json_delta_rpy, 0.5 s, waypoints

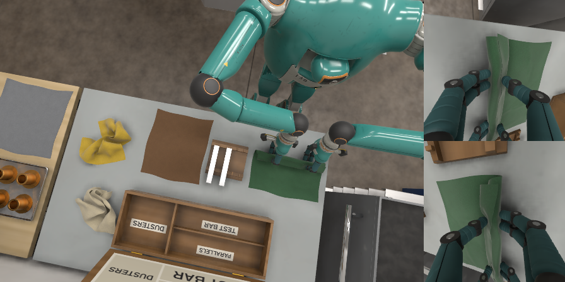R 430 -72 878, 31 0 -95, -95 0 -31, 19, tips 0 -20 146, 12 16 147, -12 16 147. L 430 66 878, 32 0 -95, 95 -1 32, 19, tips 0 21 146, 12 -14 146, -12 -14 147. Base. Camera 577 -295 1804, -16 -3 -99, -20 98 0

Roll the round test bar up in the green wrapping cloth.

{"right": {"position": {"x": 7.0, "y": -1.3, "z": -2.6}, "rotation": {"roll": -0.4, "pitch": 14.1, "yaw": 0.0}, "grip": 0.04, "thumb": {"thumb_x": 0.0, "thumb_y": 8.4, "thumb_z": -2.4}, "index": {"index_x": 0.0, "index_y": -5.7, "index_z": -1.8}, "middle": {"middle_x": 0.0, "middle_y": -5.4, "middle_z": -1.6}}, "left": {"position": {"x": 7.2, "y": 1.3, "z": -2.4}, "rotation": {"roll": 0.3, "pitch": 13.8, "yaw": 0.1}, "grip": 0.03, "thumb": {"thumb_x": 0.0, "thumb_y": -6.6, "thumb_z": -1.5}, "index": {"index_x": 0.0, "index_y": 3.6, "index_z": -1.4}, "middle": {"middle_x": 0.0, "middle_y": 4.4, "middle_z": -1.8}}}
